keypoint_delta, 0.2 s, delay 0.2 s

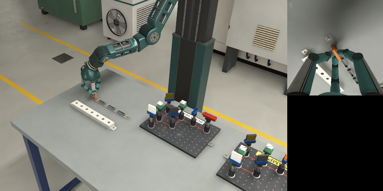R -248 876 1228, 0 100 0, 99 0 -16, 6, tips 0 -10 151, 13 8 153, -8 4 152. Base. Camera 1768, 1 59 81, 100 -2 0

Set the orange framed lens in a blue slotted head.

R508470496506499498493499501t500502498i492496496m505497497
